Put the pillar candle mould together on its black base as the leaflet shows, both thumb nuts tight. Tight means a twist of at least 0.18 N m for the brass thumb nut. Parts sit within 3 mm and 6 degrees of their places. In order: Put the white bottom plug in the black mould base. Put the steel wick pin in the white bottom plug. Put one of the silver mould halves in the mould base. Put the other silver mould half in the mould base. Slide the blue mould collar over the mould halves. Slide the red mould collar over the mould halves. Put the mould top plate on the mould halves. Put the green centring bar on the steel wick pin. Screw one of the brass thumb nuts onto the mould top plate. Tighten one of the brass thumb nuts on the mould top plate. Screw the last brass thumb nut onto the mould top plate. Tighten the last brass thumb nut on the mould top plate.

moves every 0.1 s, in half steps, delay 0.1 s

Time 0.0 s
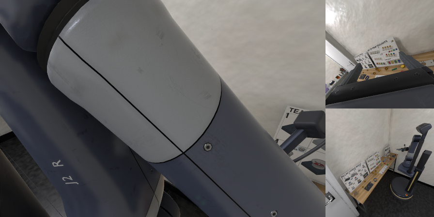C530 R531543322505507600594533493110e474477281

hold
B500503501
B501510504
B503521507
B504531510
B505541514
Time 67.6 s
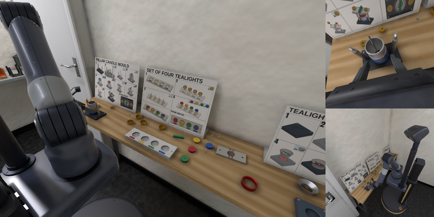C530 R387620453539573556582500443062e385500393

R554434461498514500500
R595460445496520502500
R613478436496524502500
R617482434498526502500
R617484434498528502500
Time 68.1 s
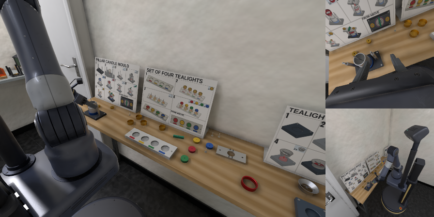C530 R403606441545575549574500433062e399487380

R615484434498526502500
R617484434498526502500
R615486432498526502500
R615486434496526502500
R613486434496526502500
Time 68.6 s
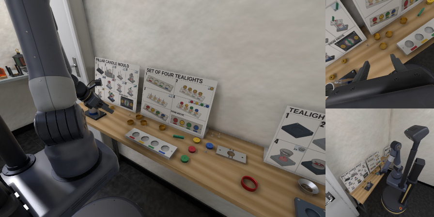C530 R434602423553577537556501417062e415480369

R615488432498528502500
R615492432498528502500
R613496434498526502500
R611498434498526502500
R613500434498526502500
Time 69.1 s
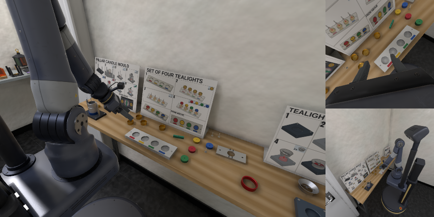C530 R464599405557579522535500406062e426477357

R613504434498526502503
R611506436500526502500
R613508436500528502500
R613512436498526502500
R613514436498526502500
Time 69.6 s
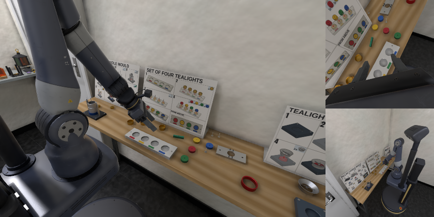C530 R495600387558581507511501401065e435477357

R613516436500526502500
R613520436500526502500
R609522438498526502500
R611524438498526502500
R613528436500526502500
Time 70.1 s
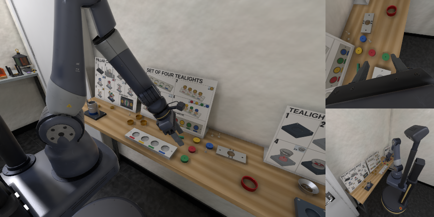C530 R524605370556583493487500401065e455483359

R613530436500526502500
R609528438500524502500
R609528438500524502500
R611530436500526502500
R611530436500526502500
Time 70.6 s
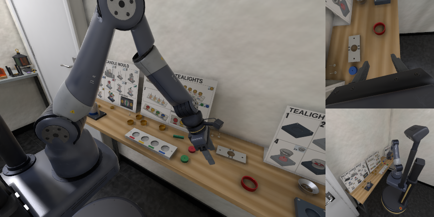C530 R553613353550584481465500406065e477494355

R607528440500524502500
R597526445500522502500
R574526456500518500500
R554524469500512500500
R531522484500506500500
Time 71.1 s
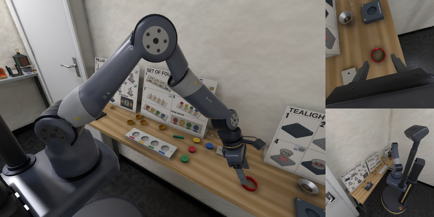C530 R579620337543586472446500416065e495510350

R512518493
hold
hold
hold
R498500500
hold
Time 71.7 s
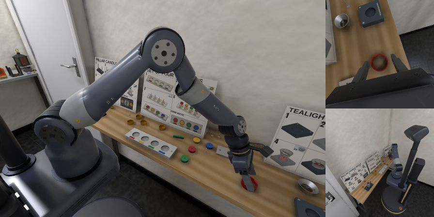C530 R583624335542586471444500417065e498515349

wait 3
R498498500
hold
hold
R500508504
R502518508
R502524506
R500522500
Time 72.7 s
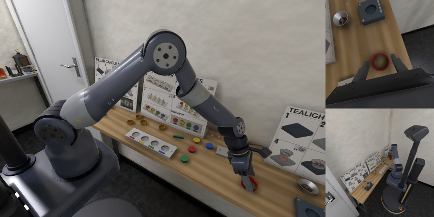C530 R584627336542586471444500417065e499516350

hold
R498502500
hold
R498500500500500500460
R498498500500500500460
R498498500500500500460
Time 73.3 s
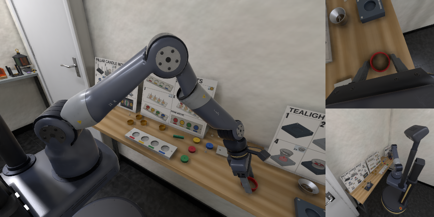C530 R584629336542586471444500417063e501518350

R500498500500500498460
R500498500500500498490
R498498500500500500490
R498498500500500500490
hold
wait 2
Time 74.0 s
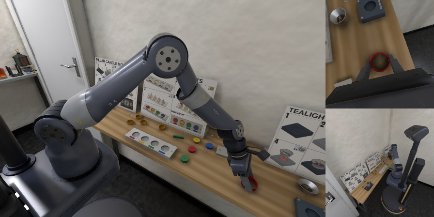C530 R584629336543586471444500417053e501518350

hold
R498482500
R498462500
R498438500
R492420504
R461420524500492500500
R426432546500482500500
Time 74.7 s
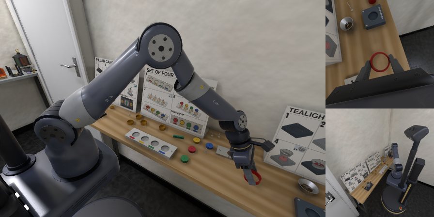C530 R583617337543585471444500417053e495511350

R403446561500478500500
R397458566500476502500
R392464570502474502500
R391466568502474502500
R391466568500474502500
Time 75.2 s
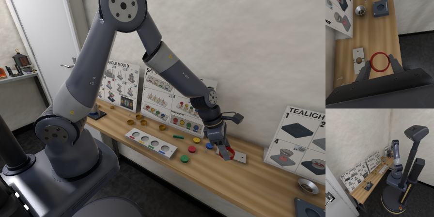C530 R559603352548585480461500408053e474492354

R392466570500474500500
R394466570500474500500
R392466570500474502500
R392468570500474502500
R390472570502474502500
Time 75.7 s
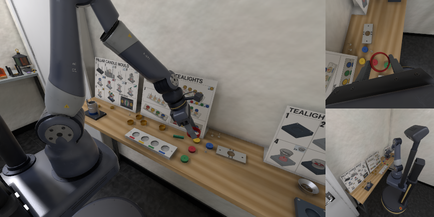C530 R530594371551585491484500401053e449480356

R391476568502474502500
R392478570500474502500
R392480572500474500500
R390482574500474500500
R390486572502474502500
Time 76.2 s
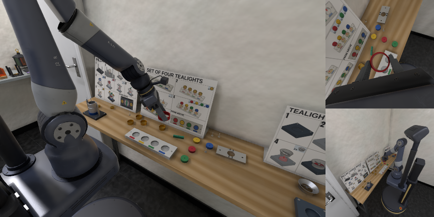C530 R500587390552585504508499400053e427476349

R392490572502472502500
R390492574500472502500
R392494574500474502500
R388496576500472502500
R388500574500472502500
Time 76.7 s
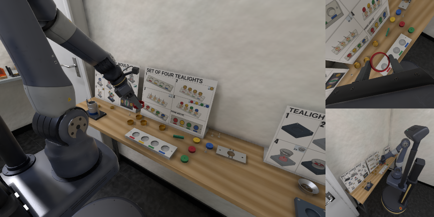C530 R470584410550585516532500405053e423476342

R388504574500472502500
R390506574502474502500
R388508574502474502500
R388510574500474502500
R386512576500472502500
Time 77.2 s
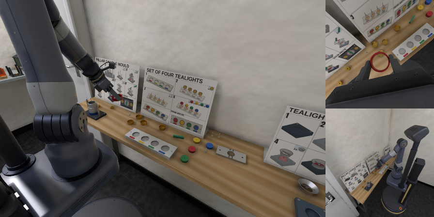C530 R440585429544585528554500416053e423476353

R386512574500472502500
R384512574500472502500
R386512574500474502500
R392516570502474502500
R401524561502476500500
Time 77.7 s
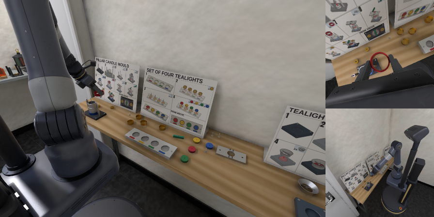C530 R409588449535586537573499432053e413480371

R424540546500482500500
R452554531500488502500
R477558517
R490556507
R496542502
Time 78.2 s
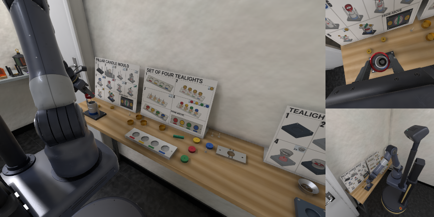C530 R392600460530586542582500443053e402488385

R498526500500498500500
R500510498
hold
R502500498
hold
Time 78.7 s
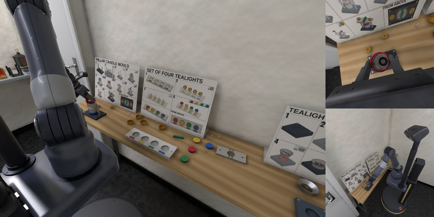C530 R391606460529586542583500444053e400491389

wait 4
R504498498
hold
hold
hold
R502502500
R504506498
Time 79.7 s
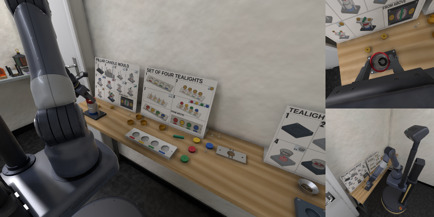C530 R391606460529586542583500444053e400491389

R504508498
R502508498
R500508498
R500508498
R502510498
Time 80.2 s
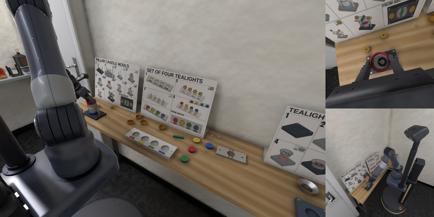C530 R392609460529586542582500443053e399492390

R502510500
R502508500
R500508498
R500508498
R502510498
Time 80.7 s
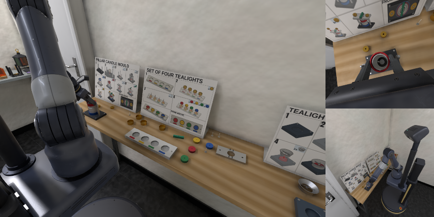C530 R392612460529586542582500443053e398493392

R502510500
R502508500
R500508498
R500508498
R502506498
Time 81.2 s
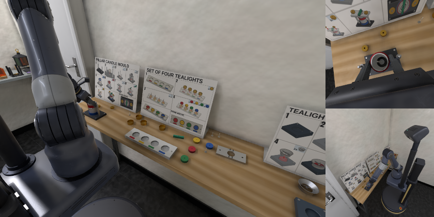C530 R392615460529586542582500443053e397494394

hold
hold
R502502500500500500510
R502502498500500500508
hold
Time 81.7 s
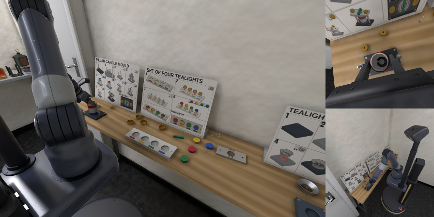C530 R392615460529586542582500443059e397495394

R500498502
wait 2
R496486494
R491470486
R487452479
R487438475
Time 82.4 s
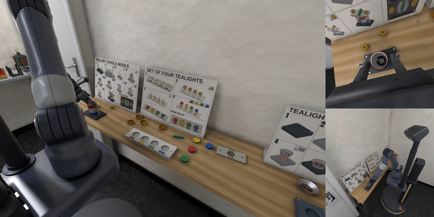C530 R391612458529586542583500444061e398493392

R499422478500502500500
R521420479500506500500
R564448469500516500500
R602490457500522500500
R618510452500526500500
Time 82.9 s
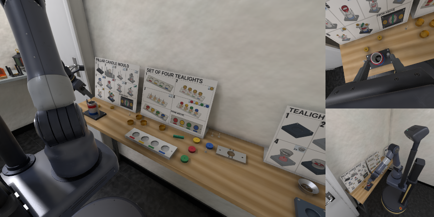C530 R395595452531586541579500439061e406484377

R619512450500526500500
R619514448500526500500
R617514450500526500503
R619514448500526500500
R617512448500526498500
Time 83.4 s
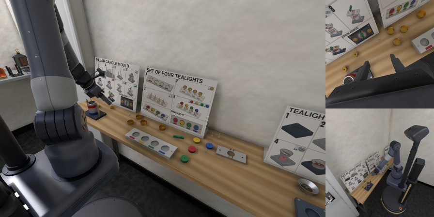C530 R427599439539586532563501422062e417480372

R617512450498526498500
R617514450498526500500
R615514450500526500500
R615512450500526498500
R615514450500526498500
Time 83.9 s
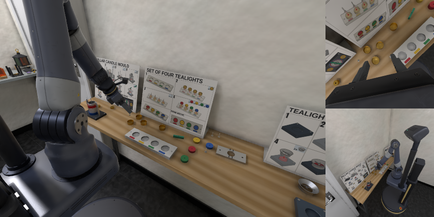C530 R459603425546586522542500409064e427479370

R615514450500526500500
R615514450500526500500
R616512452500526498503
R616512452500526498500
R618514452500526498500
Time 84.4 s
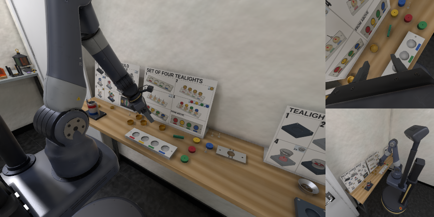C530 R490607411549586510519500402066e440482372

R618514452500526498500
R616512452500526498500
R618512452500526498500
R620514452500526498500
R618514452500526498500
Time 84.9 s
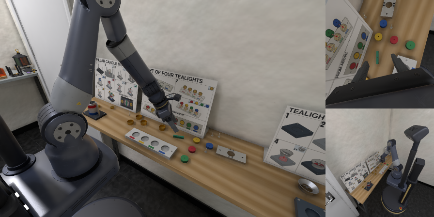C530 R521610398551586498495501400067e458487373

R620514452498526498500
R616514452498526498500
R616514452500526498500
R618514452500526498500
R616514452500526500500
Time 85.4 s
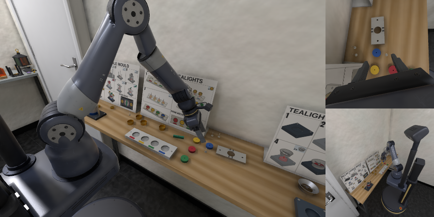C530 R553614384549586486471500404067e477498371

R606516456500524500500
R592522461500520498500
R565530473498512498500
R541536482
R520530493500502498500
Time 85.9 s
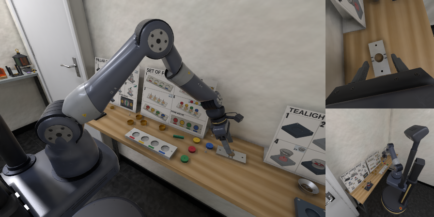C530 R579621373545586476453500412067e495514368

R510518495
R504508498
hold
hold
hold
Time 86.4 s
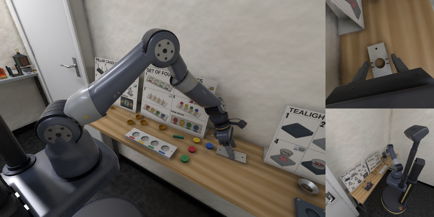C530 R581625372545586476453500412067e496517368

hold
R498498500
R496498500
hold
R496498500
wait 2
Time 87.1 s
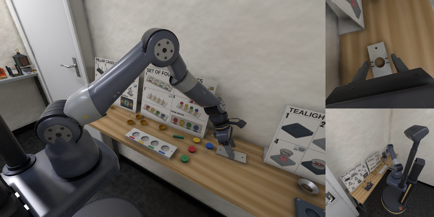C530 R581625372545586476453500412067e496516368

R502508502
R504516504500502500500
R502518504
R500516502
R498510500
